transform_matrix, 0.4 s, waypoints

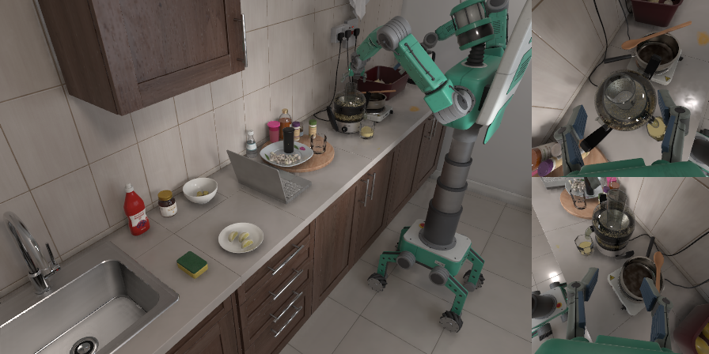R 473 -247 1209, 48 56 -68, 76 -64 0, 65. L 597 30 1203, 42 -52 -75, -79 -62 -1, 100. Base. Camera -369 1808 1875, 57 -62 -54, -75 -66 -4
right matrix: 0.434 0.765 0.477 0.473 0.518 -0.645 0.562 -0.247 0.737 0.003 -0.676 1.209; gripper: 0.065
left matrix: 0.457 -0.785 0.417 0.597 -0.589 -0.619 -0.519 0.030 0.666 -0.008 -0.746 1.203; gripper: 0.100
base: 0.000 0.000 0.000

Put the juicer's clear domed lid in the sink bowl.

left matrix: 0.460 -0.786 0.414 0.618 -0.583 -0.619 -0.526 0.008 0.669 0.001 -0.743 1.171; gripper: 0.091
